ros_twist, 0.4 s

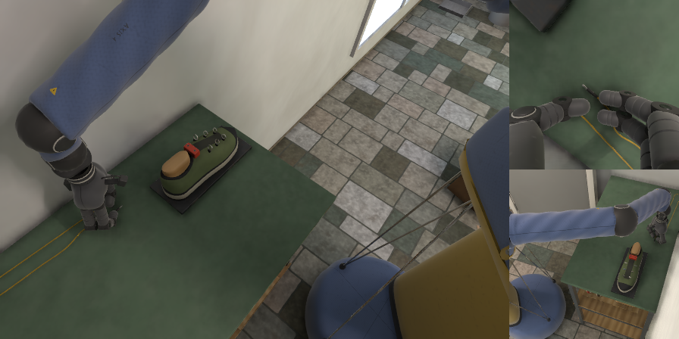R 941 -127 15, 0 1 -100, -11 99 1, 11, tips 0 -18 158, 15 16 160, -15 16 160. Base. Camera 585 218 792, -2 -54 -84, -100 -4 5

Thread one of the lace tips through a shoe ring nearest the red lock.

twist: {linear: {x: -0.004, y: 0.009, z: -0.014}, angular: {x: 0.01, y: 0.00, z: 0.33}}
gripper: {position: 0.011}
thumb: {thumb_x: 0.000, thumb_y: 0.000, thumb_z: 0.000}
index: {index_x: 0.000, index_y: 0.000, index_z: 0.000}
middle: {middle_x: 0.000, middle_y: 0.000, middle_z: 0.000}
cmd_vel: {linear: {x: 0.000, y: 0.000}, angular: {z: 0.000}}
